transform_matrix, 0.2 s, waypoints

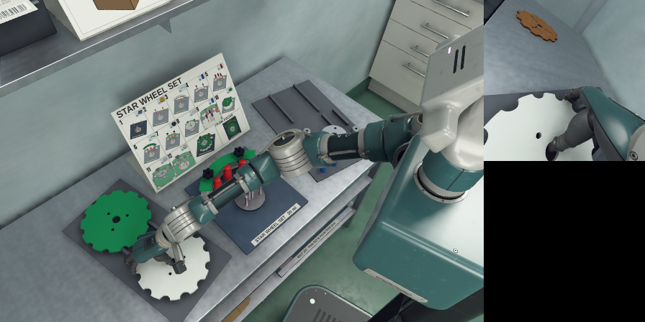R 558 229 801, 3 2 -100, 74 68 3, 85, tips 15 -2 125, 25 98 126, 6 98 125, -10 41 57, -21 41 53. Base. Camera 147 420 1812, 31 -51 -80, -85 -53 1
matrix: -0.676 0.737 0.026 0.558 0.737 0.675 0.022 0.229 -0.001 0.034 -0.999 0.801; gripper: 0.085; thumb: 0.015 -0.002 0.125; index: 0.025 0.098 0.126; middle: 0.006 0.098 0.125; ring: -0.010 0.041 0.057; little: -0.021 0.041 0.053
base: 0.000 0.000 0.000

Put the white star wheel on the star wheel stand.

matrix: -0.676 0.737 0.026 0.559 0.737 0.676 0.021 0.229 -0.002 0.033 -0.999 0.810; gripper: 0.070; thumb: 0.017 0.043 0.122; index: 0.022 0.072 0.127; middle: 0.006 0.075 0.123; little: -0.021 0.042 0.052
